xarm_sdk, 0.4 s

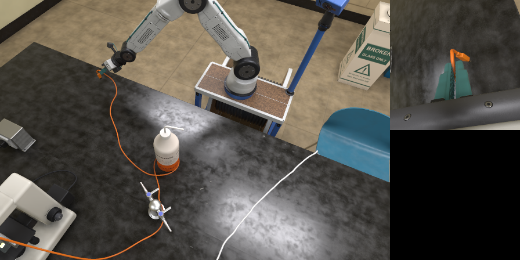R 527 -721 898, 29 -68 -67, -93 -3 -38, 5. Camera 1267 132 1910, -51 -20 -83, -43 90 4
arm.set_servo_cartesian([527.3, -721.0, 897.6, -150.4, -39.9, -108.4])
arm.set_gripper_position(36)

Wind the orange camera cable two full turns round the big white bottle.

arm.set_servo_cartesian([520.5, -712.7, 893.1, -150.4, -39.4, -109.2])
arm.set_gripper_position(1)
